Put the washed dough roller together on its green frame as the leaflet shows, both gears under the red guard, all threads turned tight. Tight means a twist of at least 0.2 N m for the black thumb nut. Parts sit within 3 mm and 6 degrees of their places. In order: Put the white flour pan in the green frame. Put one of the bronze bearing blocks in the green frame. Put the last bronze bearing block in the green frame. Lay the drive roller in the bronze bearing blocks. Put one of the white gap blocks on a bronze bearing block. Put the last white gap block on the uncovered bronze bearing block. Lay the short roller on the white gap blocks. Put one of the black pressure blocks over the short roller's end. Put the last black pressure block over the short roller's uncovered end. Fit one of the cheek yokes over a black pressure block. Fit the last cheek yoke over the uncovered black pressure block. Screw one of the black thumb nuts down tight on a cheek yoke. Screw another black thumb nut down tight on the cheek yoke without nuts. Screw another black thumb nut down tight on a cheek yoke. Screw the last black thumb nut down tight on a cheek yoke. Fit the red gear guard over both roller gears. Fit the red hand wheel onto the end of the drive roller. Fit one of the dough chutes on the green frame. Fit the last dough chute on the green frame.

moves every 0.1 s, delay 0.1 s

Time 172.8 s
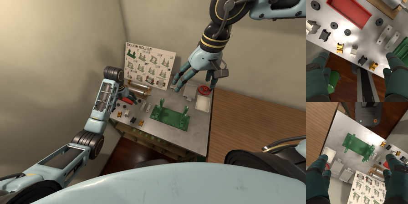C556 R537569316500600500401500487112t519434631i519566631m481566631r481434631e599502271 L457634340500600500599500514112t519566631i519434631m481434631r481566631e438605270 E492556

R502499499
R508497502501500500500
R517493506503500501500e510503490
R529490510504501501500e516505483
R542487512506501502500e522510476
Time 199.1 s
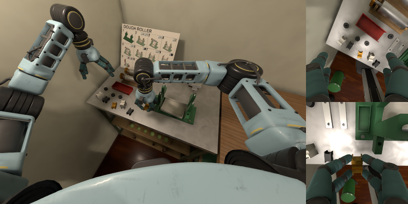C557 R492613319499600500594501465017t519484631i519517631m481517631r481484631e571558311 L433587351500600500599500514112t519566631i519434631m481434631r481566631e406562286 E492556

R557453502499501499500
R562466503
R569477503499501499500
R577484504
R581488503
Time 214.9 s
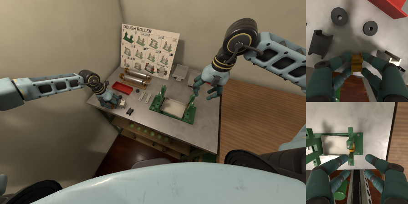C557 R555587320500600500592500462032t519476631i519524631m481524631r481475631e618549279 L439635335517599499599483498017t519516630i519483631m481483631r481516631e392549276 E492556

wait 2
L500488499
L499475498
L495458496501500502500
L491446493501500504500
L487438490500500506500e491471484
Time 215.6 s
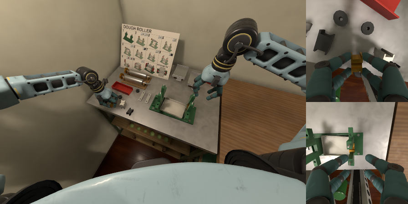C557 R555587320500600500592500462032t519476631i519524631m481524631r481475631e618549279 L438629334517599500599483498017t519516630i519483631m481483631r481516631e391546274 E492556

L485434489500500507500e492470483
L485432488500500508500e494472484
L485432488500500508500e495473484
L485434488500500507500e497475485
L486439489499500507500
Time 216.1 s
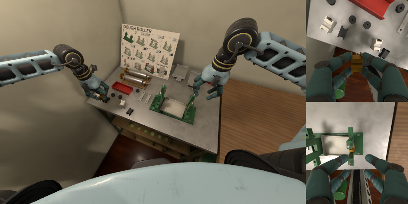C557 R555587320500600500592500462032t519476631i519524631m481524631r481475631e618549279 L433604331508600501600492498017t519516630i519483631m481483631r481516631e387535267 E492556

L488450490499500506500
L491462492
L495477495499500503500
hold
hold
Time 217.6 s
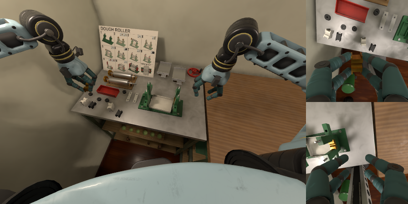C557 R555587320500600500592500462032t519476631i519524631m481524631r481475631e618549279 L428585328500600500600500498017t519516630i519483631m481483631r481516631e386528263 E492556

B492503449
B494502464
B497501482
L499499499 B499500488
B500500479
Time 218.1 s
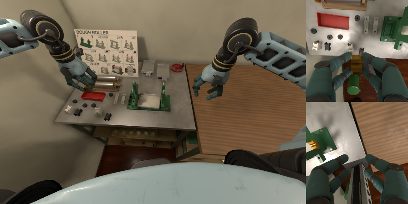C556 R555587320500600500592500462032t519476631i519524631m481524631r481475631e617549279 L428585328500600500600500498017t519516630i519483631m481483631r481516631e386528263 E492556

B500500461
B500500447
B500500438
B500500435
B500500438
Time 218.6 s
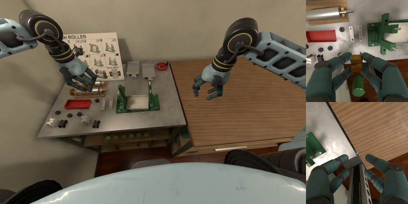C557 R555587320500600500592500462032t519476631i519524631m481524631r481475631e618549279 L428585328500600500600500498017t519516630i519483631m481483631r481516631e386528263 E492556

B500500448
B500500463
B500500481
hold
Lt500487495i500525488m500524488
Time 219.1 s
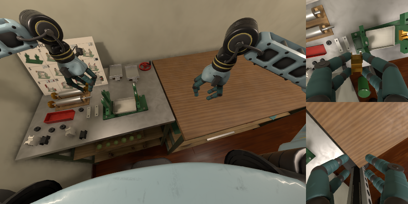C557 R555587320500600500592500462032t519476631i519524631m481524631r481475631e617549279 L428585328500600500600500498017t519516630i519483631m481483631r481516631e386528263 E492556

hold
hold
hold
L501490499
L501483499500499500500
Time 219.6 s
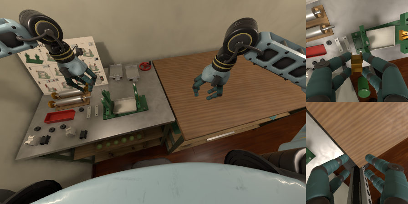C557 R555587320500600500592500462032t519476631i519524631m481524631r481475631e618549279 L428585328500600500600500498017t519516630i519483631m481483631r481516631e386528263 E492556

L504484499500496498500
L508493499500492495500
L515510500501487491500
L520526501501482489500
L520535501501481488500
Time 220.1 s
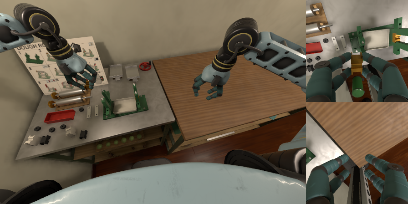C556 R555587320500600500592500462032t519476631i519524631m481524631r481475631e617549279 L431583328506600501600494508017t519516630i519483631m481483631r481516631e386528263 E492556

L518537501501484490500
L512533500501489493500
L507526499
L503517498
hold
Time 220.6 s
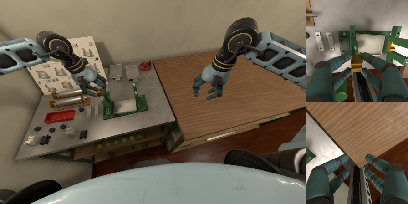C557 R555587320500600500592500462032t519476631i519524631m481524631r481475631e618549279 L437596329516599503596484525017t519516630i519483631m481483631r481516631e385533264 E492556

hold
hold
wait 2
L500500499500500502500
L500500499500500503500
L500500499499500504500e506493506
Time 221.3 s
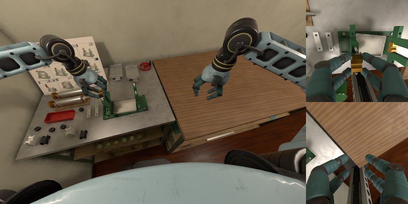C557 R555587320500600500592500462032t519476631i519524631m481524631r481475631e618549279 L437597329515599504595484525017t519516630i519483631m481483631r481516631e385534264 E492556

L501500499499500504500
L501502499
L501504499500500502500
L500505499
L500505499
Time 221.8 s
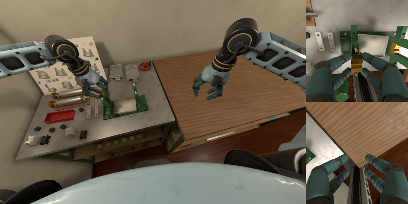C557 R555587320500600500592500462032t519476631i519524631m481524631r481475631e617549279 L437598329511599503596488525017t519516630i519483631m481483631r481516631e386532265 E492556

L499505499
L500505499
hold
hold
hold
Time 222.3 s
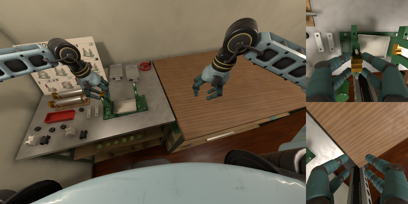C557 R555587320500600500592500462032t519476631i519524631m481524631r481475631e618549279 L437600329511599503596489525017t519516630i519483631m481483631r481516631e386533266 E492556

hold
L500508499
L500518499
L500529499
L500534499
L500534498
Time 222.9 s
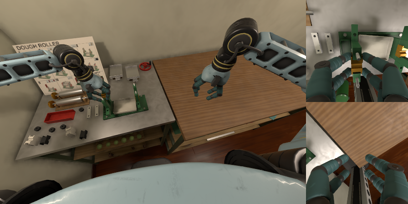C556 R555587320500600500592500462032t519476631i519524631m481524631r481475631e618549279 L437607329511599503596489525017t519516630i519483631m481483631r481516631e386535267 E492556

L500531498
L500524498
L500518498
L500510499
hold
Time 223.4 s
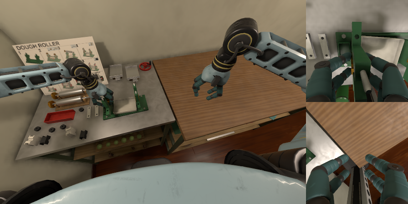C557 R555587320500600500592500462032t519476631i519524631m481524631r481475631e618549279 L437618329511599503596489525017t519516630i519483631m481483631r481516631e387539269 E492556

hold
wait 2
L500500499t500494498i500513495m500513495r500488496
Lt500499500i500501500m500501500r500501500
Lt500502500i500498500m500498500r500502500
Lt500504500i500496500m500496500r500504500
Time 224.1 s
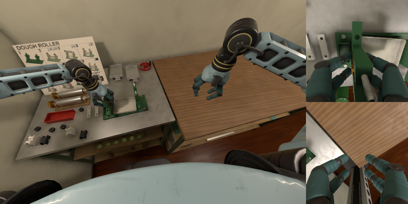C557 R555587320500600500592500462032t519476631i519524631m481524631r481475631e618549279 L437618329511599503596489525019t519517631i519482631m481482631r481517631e387540269 E492556

Lt500506500i500495500m500495500r500506500
Lt500506500i500495500m500495500
Lt500503500i500497500m500497500
hold
hold
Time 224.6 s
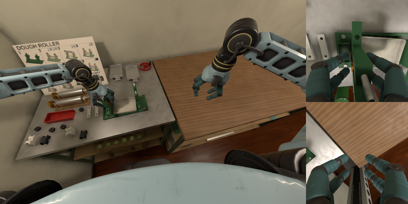C557 R555587320500600500592500462032t519476631i519524631m481524631r481475631e618549279 L437618329511599503596489525032t519524631i519476631m481476631r481524631e387540269 E492556

hold
L500486499t500510500i500490500m500490500r500510500
L500472499e500488496
L499453499e499481492
L499441498
L496440499500498500500
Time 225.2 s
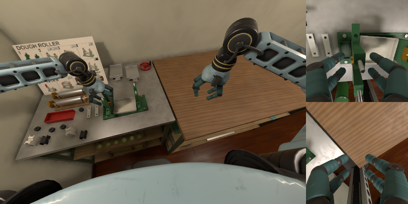C557 R555587320500600500592500462032t519476631i519524631m481524631r481475631e618549279 L437609329511599503596488525050t519533631i519467631m481467631r481533631e387537268 E492556

L492447499500494500500
L479463502500486499500
L466480504501477499500
L450499507502467498500
L439513508503460498500
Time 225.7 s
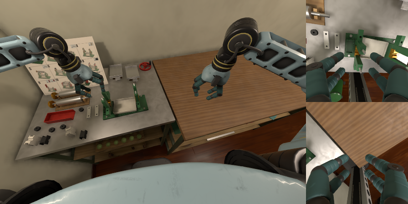C556 R555587320500600500592500462032t519476631i519524631m481524631r481475631e617549279 L430593330511599506590487541051t519534631i519466631m481466631r481534631e384532262 E492556

L431523509504455498500e484514474
L428529509504453498500
L427532509505451498500
L427534509505451499500
L427534510505451499500
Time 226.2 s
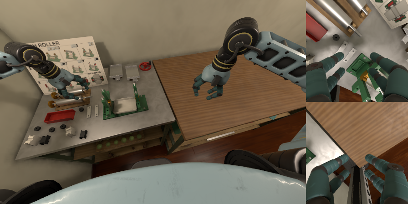C556 R555587320500600500592500462032t519476631i519524631m481524631r481475631e618549279 L403602334508598517550481585051t519534631i519466631m481466631r481534631e378537252 E492556

L427535509504452499500
L432533509504454499500
L439532508504459499500
L452528506504468500500
L466524504503477500500
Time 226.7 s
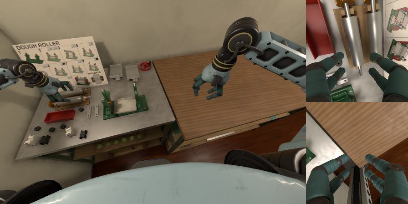C556 R555587320500600500592500462032t519476631i519524631m481524631r481475631e618549279 L378614338499597523496477597051t519534631i519466631m481466631r481534631e377543251 E492556

L481516501502486501500
L491508500
hold
hold
hold
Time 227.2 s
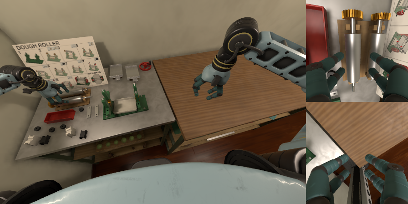C556 R555587320500600500592500462032t519476631i519524631m481524631r481475631e618549279 L369621339493597525475474594051t519534631i519466631m481466631r481534631e377545252 E492556

hold
hold
L502499500
hold
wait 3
L501507499
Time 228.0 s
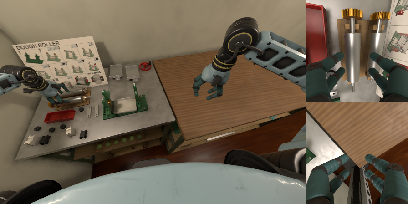C556 R555587320500600500592500462032t519476631i519524631m481524631r481475631e618549279 L370621340493597525475474593051t519534631i519466631m481466631r481534631e377545253 E492556

L501514498500501499500
L500521498
L500523498
L501522498501500500500
L501518499
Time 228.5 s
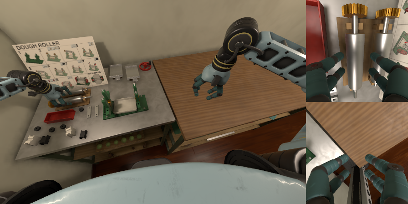C556 R555587320500600500592500462032t519476631i519524631m481524631r481475631e618549279 L370627340494597525476475594051t519534631i519466631m481466631r481534631e378547254 E492556

L501512499
hold
hold
hold
hold
Lt500495500i500505500m500505500r500495500
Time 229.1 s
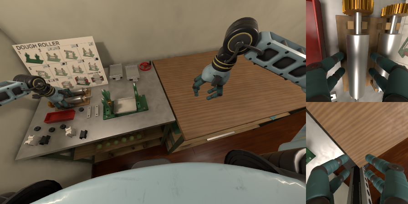C556 R555587320500600500592500462032t519476631i519524631m481524631r481475631e618549279 L370631340494597525476474593051t519534631i519466631m481466631r481534631e378548255 E492556

hold
Li500505500m500505500r500495500
Lt500495500i500505500m500505500r500495500
Li500505500m500505500r500495500
Lt500496500i500505500m500505500r500495500
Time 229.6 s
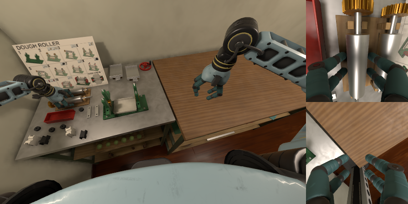C556 R555587320500600500592500462032t519476631i519524631m481524631r481475631e618549279 L370631340494597525476474593041t519528631i519471631m481471631r481529631e378548255 E492556

Lt500501500i500505500m500505500r500499500
Lt500493498i500511497m500511497r500489497
Lt500480493i500530488m500530488r500469488
Lt500468486i500544475m500544475r500454474
Lt500467484i500547470m500546470r500452469
Lr500453470
Lt500469485
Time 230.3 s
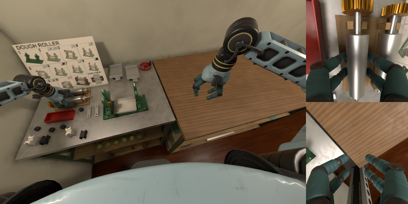C557 R555587320500600500592500462032t519476631i519524631m481524631r481475631e618549279 L370632340494597525476474593033t519524630i519476631m481476631r481524631e378548255 E492556

Lm500547470
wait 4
L501498498
hold
hold
hold
L501486498
L502474498
L509460498499500500500
L518454498
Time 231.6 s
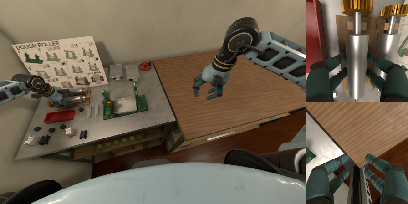C557 R555587320500600500592500462032t519476631i519524631m481524631r481475631e618549279 L370630339494597525476474594032t519524629i519475631m481476631r481524631e378548253 E492556

L533451497497500499500
L546453496496500499500
L555454496495500499500
L559456495495500499500e506482510
L561457495495500498500e508481513
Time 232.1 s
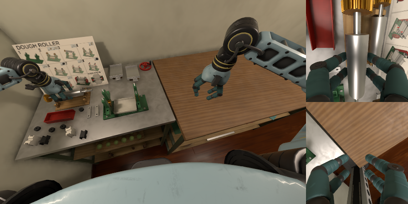C557 R555586320500600500592500462032t519476631i519524631m481524631r481475631e618549279 L382612338495597522475477594032t519524629i519475631m481476631r481524631e377543251 E492556

L562457495495500498500e511478517
L562459494494500498500
L563460494494501499500
L565465494494501499500
L567471494494500498500
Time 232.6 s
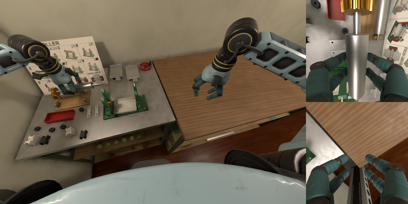C557 R555587320500600500592500462032t519476631i519524631m481524631r481475631e618549279 L406597337497599515475485596032t519524629i519475631m481475631r481524631e381535257 E492556

L570480494494500498500
L571487494494500498500e528484533
L572493494494500498500t500470486i500547469m500547469e531486534
L571497493494500498500e534487534
L567500493494500498500
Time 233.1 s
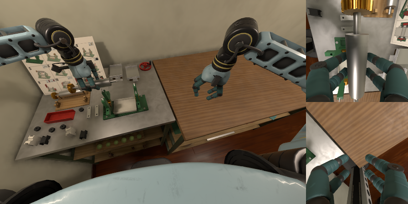C557 R555587320500600500592500462032t519476631i519524631m481524631r481475631e618549279 L430590335498600508475492596032t519524629i519475631m481476631r481524631e390529268 E492556

L559504494495500498500
L544515495496501498500
L528529496
L515541498
L506548498
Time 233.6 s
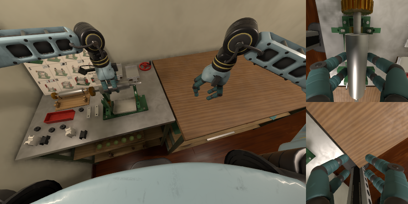C557 R555587320500600500592500462032t519476631i519524631m481524631r481475631e617549279 L453594333500600500475500597032t519524629i519476631m481476631r481524631e400528278 E492556

L502544498
L501535498
L500521498
hold
hold
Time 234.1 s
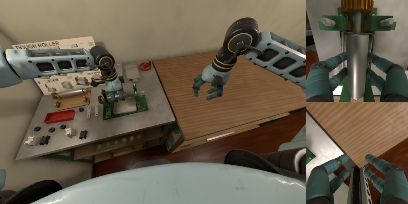C557 R555587320500600500592500462032t519476631i519524631m481524631r481475631e618549278 L455611333501600500475500597032t519524629i519476631m481476631r481524631e402534282 E492556

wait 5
L499498499
hold
hold
L499503499500499500500
L499509499
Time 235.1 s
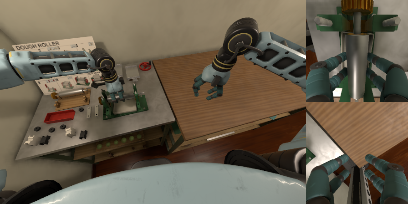C557 R555587320500600500592500462032t519476631i519524631m481524631r481475631e618549279 L455612333501600500475500597032t519524629i519476631m481476631r481524631e401535282 E492556

L499514499
L500515499
L500511498
Lt500470488
hold
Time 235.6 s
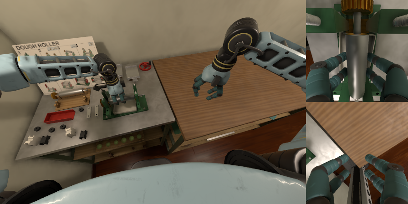C557 R555587320500600500592500462032t519476631i519524631m481524631r481475631e618549279 L455618333501600500475500597032t519524629i519476631m481476631r481524631e402537283 E492556

hold
hold
hold
L500499499
L500500499
L500501499
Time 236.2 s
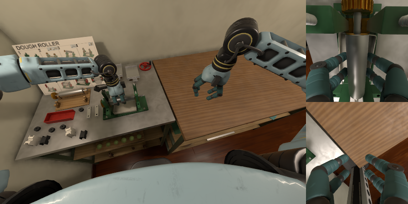C557 R555587320500600500592500462032t519476631i519524631m481524631r481475631e618549279 L455619333501600500475500597032t519524630i519476631m481476631r481524631e402538283 E492556

L499501499
L499501498
L499501498
L500501498
L500497499
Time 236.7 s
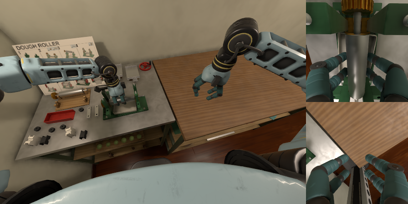C557 R555587320500600500592500462032t519476631i519524631m481524631r481475631e617549279 L455620333501600500475500597032t519524630i519476631m481476631r481524631e402538283 E492556

L500497499
hold
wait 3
L500500499t500475490i500540477m500540477r500461478
Lt500490498i500517495m500517495r500483495
Lt500501500i500499500m500499500r500501500
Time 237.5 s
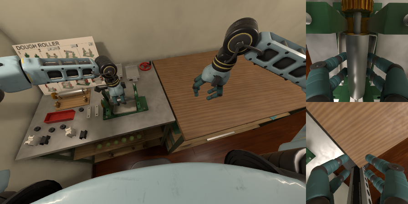C557 R555587320500600500592500462032t519476631i519524631m481524631r481475631e618549279 L455620333501600500475500597032t519524630i519476631m481476631r481524631e402538283 E492556

L499499498t500503500i500497500m500497500r500503500
Lt500505500i500496500m500496500r500504500
Lt500508500i500492500m500492500r500508500
Lt500507501
Lt500504501i500495500m500495500r500505500
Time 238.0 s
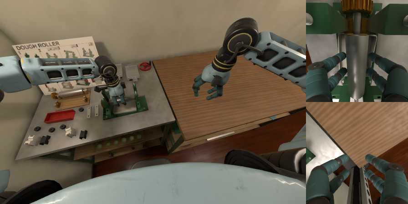C557 R555587320500600500592500462032t519476631i519524631m481524631r481475631e617549279 L455619333501600500475500597046t519532630i519469631m481469631r481531631e402538283 E492556

L500500499i500498500m500498500r500502500
hold
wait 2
L499488499t500495500i500505500m500505500r500495500
L499475499
L497457498500501500500t500495500i500505500m500505500r500495500
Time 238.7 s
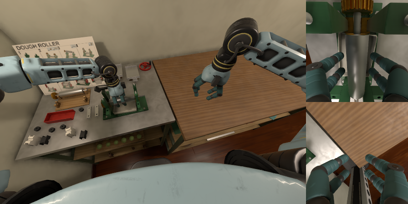C557 R555587320500600500592500462032t519476631i519524631m481524631r481475631e617549279 L455619333501600500475500597050t519533631i519467631m481467631r481533631e402538283 E492556

L494445495500503500500t500495500i500505500m500505500r500495500
L486438490500509500500t500497499i500505499m500505499r500495499
L478438484500514500500t500486496i500522494m500522494r500479494
L470448479499518500500t500494499i500509498m500509498r500492498
L465462476499521500500t500486496i500521493m500520493r500480493
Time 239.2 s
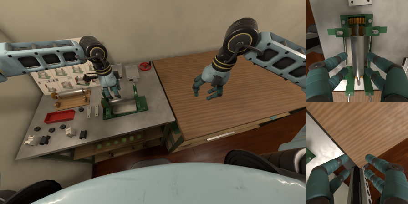C557 R555587320500600500592500462032t519476631i519524631m481524631r481475631e617549279 L451599331501600501482499598031t519524630i519477630m481477630r481523630e397531277 E492556

L458477471499525500500t500506502i500491503m500491503r500509503e470499464
L452489468499529501500i500489503
L450498466500530501500
L451506466500530501500
L451517466499530501500
